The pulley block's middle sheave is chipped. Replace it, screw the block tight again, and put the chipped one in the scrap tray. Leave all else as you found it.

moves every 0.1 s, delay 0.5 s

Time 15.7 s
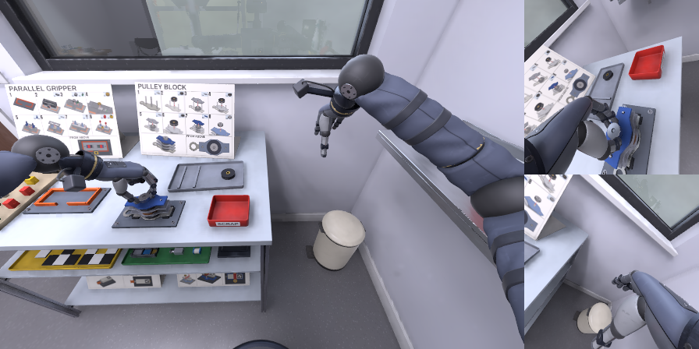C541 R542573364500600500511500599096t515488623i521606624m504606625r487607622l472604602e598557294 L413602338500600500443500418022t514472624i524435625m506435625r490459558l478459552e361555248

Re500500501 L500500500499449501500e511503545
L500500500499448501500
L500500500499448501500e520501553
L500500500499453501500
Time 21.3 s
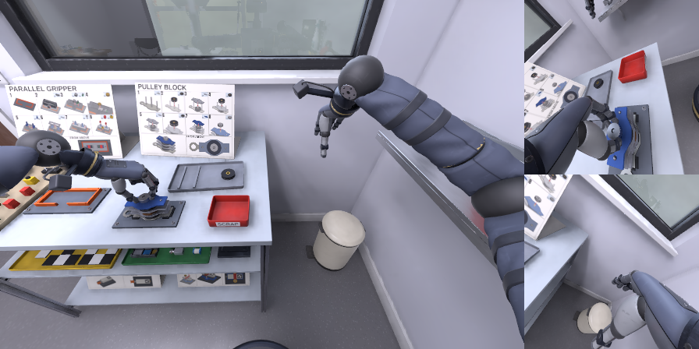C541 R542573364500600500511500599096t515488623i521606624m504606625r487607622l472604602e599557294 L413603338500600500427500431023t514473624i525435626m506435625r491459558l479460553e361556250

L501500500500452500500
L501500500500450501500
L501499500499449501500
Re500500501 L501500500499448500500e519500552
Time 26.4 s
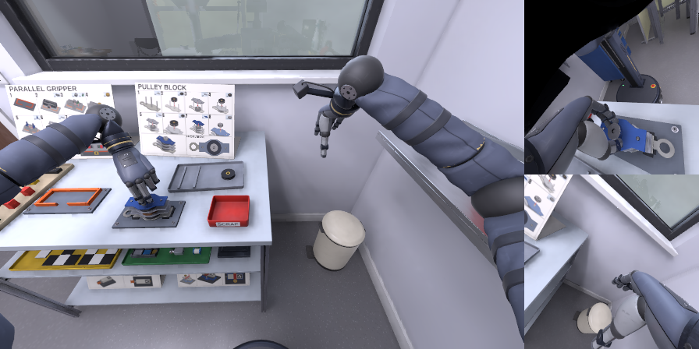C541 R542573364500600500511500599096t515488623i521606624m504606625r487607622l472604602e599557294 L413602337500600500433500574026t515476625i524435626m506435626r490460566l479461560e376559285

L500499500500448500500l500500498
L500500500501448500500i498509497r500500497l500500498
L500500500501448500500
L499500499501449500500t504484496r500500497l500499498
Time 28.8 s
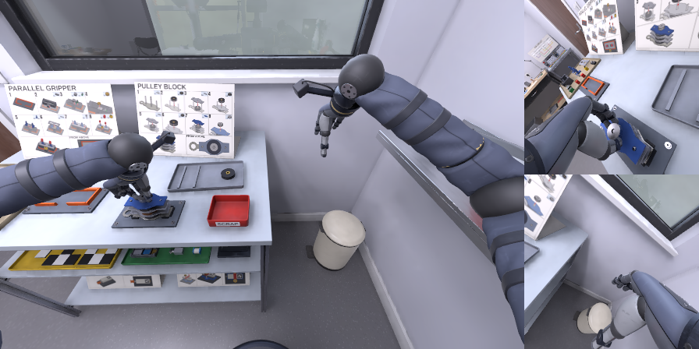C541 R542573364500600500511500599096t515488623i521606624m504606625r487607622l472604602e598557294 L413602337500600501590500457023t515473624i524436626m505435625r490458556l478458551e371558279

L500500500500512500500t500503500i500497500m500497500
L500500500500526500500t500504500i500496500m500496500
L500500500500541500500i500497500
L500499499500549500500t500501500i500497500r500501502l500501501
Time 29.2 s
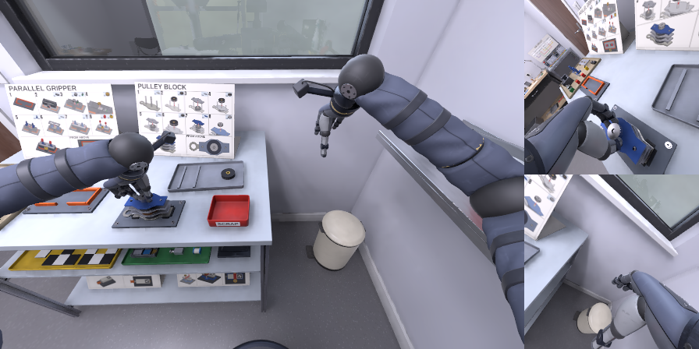C541 R542573364500600500511500599096t515488623i521606624m504606625r487607622l472604602e598557294 L413602338500600500590500457024t515474625i524435626m506435626r490458556l478458551e371558279

L500499499500551499500t500499500r500501506l501502505
L500500499500550499500m501500500r500501505l500501504
L500500500501548499500i500500499l500501503
L499499500501545499500r500500502l500500502
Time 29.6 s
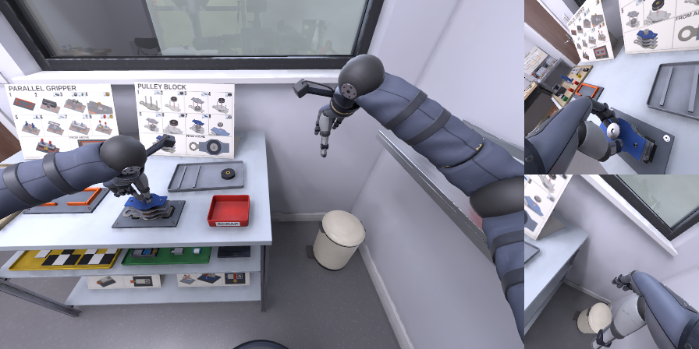C541 R542573364500600500511500599096t515488623i521606624m504606625r487607622l472604602e598557294 L413602337500600500574500433031t515477625i524431626m506431626r490459556l478458551e366557269

L499499500501543499500r500500502
L499499501501543499500r500500502
L500499501501543499500r500500502l500500502
L500500501500543499500r500500502
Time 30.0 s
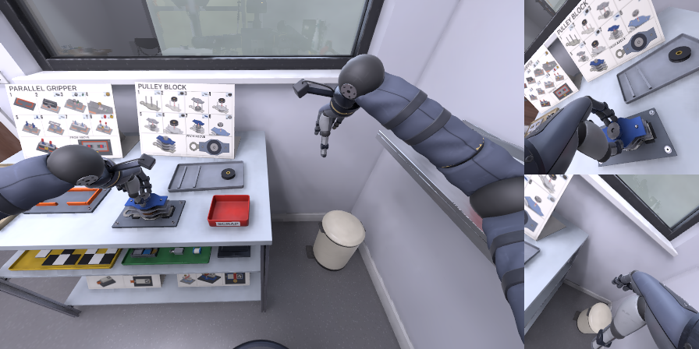C541 R542573364500600500511500599096t515488623i521606624m504606625r487607622l472604602e598558294 L414602337499600499509499400033t515477625i524429626m506430626r490460561l478460555e361556252

L500500500500545500500r500500502
L500500500500548500500r500500502l501500501
Re500500501 L500500500500550500500l501500501e510502538
L501500500500551500500
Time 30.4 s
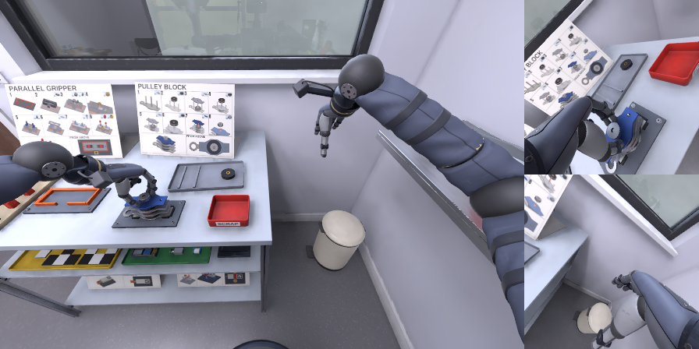C541 R542573364500600500511500599096t515488623i521606624m504606625r487607622l472604602e598557294 L413602338500600500446500416033t515477625i524429625m506430626r490460563l478460556e361555249

L501499501500551500500l500501501
L500501500500551500500e519502544
L500501500500551501500
L500499500500550501500
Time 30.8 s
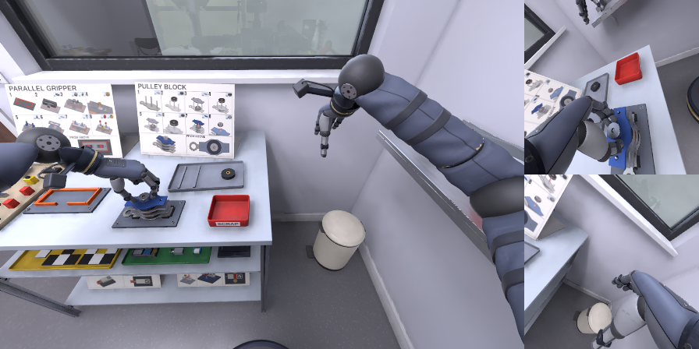C541 R542573364500600500511500599096t515488623i521606624m504606625r487607622l472604602e598558294 L413602337500600500405500469033t515477625i524429625m506430626r490460566l478460558e364557262

L500500500499534501500
L500500500499514501500
hold
L499500499
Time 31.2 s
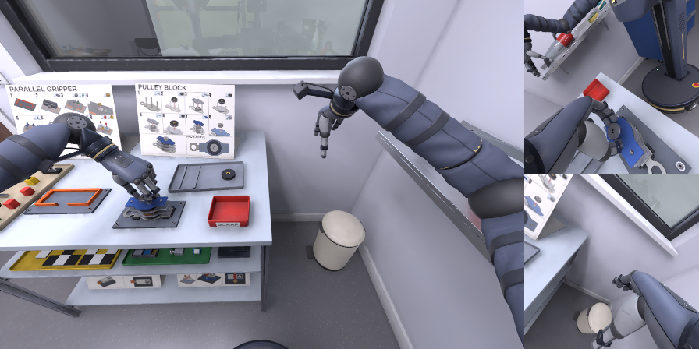C541 R542574364500600500511500599096t515488623i521606624m504606625r487607622l472604602e598558294 L413602337501600501410501544033t515477625i524429625m506430626r490460566l479461559e372558279

hold
hold
L500501500
L500501500
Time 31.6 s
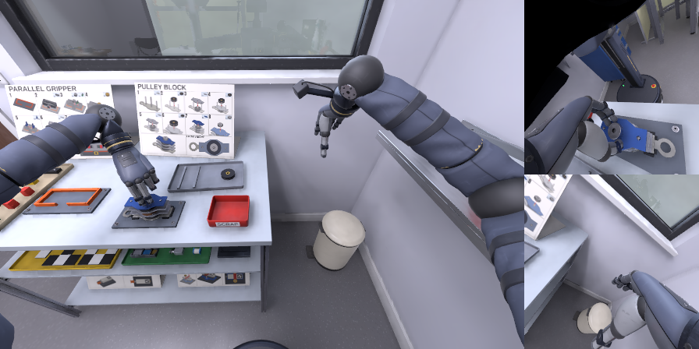C541 R542573364500600500511500599096t515488623i521606624m504606625r487607622l472604602e598558294 L413602338501600500435501576033t515477625i524429625m506430626r490460566l478461560e376559286

hold
hold
L500500500t500494500i500503501m500506500
L500500500500499500500
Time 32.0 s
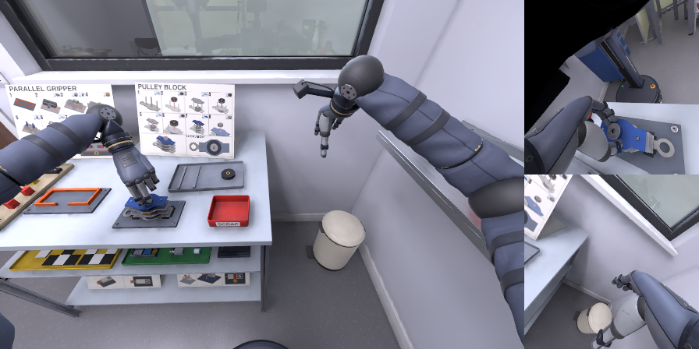C541 R542573364500600500511500599096t515488623i521606624m504606625r487607622l472604602e598558294 L413602337500600500435500576033t515477625i524429625m506430626r490460566l478461560e376559286

L500500500500498500500i500504500m500506500
L500500500500498500500t499500500i500506500m500501500
L500500500500497500500i500506499
L500500500500492501500t500498499i499501500m500503499e496496495
Re502496499 L500500500500476501500t501491498i499502499m500505498r500500499
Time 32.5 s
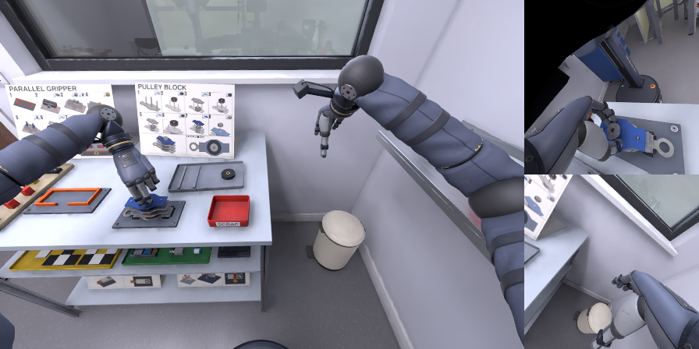C541 R542573364500600500511500599096t515488623i521606624m504606625r487607622l472604602e598558294 L413602338500600500434500575027t515474625i524431626m507433626r490460566l478461560e376559286

L499500500501458500500t501487497i499503499m499507498r500500497l501500498
L499500499501450499500t502486496i499506498m499507497
L499499499500448499500t502486496i499507498m499508497r500500497l501499497
L500499500500448500500t503485496i499508498r500500497l501499497
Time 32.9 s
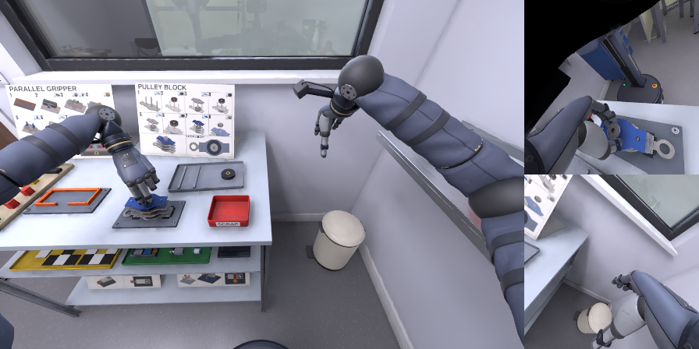C541 R542573364500600500511500599096t515488623i521606624m504606625r487607622l472604602e598558294 L413602338500600500429500571025t515475625i524435626m507434626r490460566l478461560e375558285

L500499500501448500500r500500497
L500499499501449500500r500500497l500500498
L500499499501451499500r500500497l500500498
L500499500501454499500
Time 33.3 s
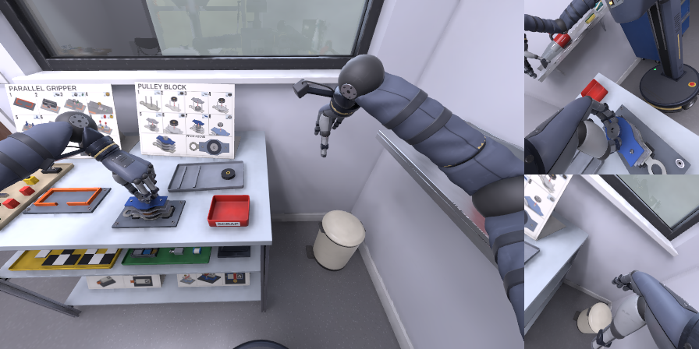C541 R542573364500600500511500599096t515488623i521606624m504606625r487607622l472604602e599557294 L413602338500600500400500510023t514472624i524434625m506435626r490460563l479461557e367557270

L501499500501457500500r500499497l500499498
L501499500500458500500
L501499500500459500500
L501499500500458500500r500499499l500499499
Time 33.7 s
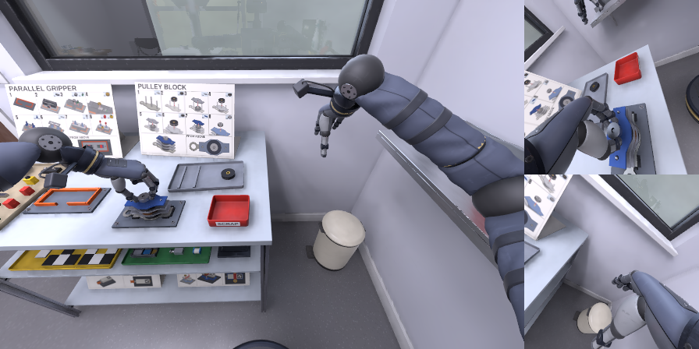C541 R542573364500600500511500599096t515488623i521606624m504606625r487607622l472604602e599557294 L413602338500600499421499438022t515472624i524434625m506435625r490460560l479460554e362556253

L501499500500455500500
L501499500500452500500
L501499501500450501500t502485496r499499499l500499499
L500499501499449501500
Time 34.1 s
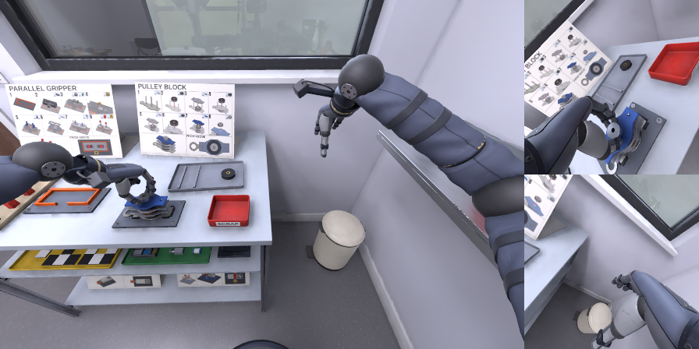C541 R542573364500600500511500599096t515488623i521606624m504606625r487607622l472604602e599557294 L413602338500600500473500404022t515472624i524434625m506435625r490459557l479459552e361555248

Re500500501 L500499501499448500500e519499552
L500499500499449501500
L500499500499465502500
L501500500499486501500
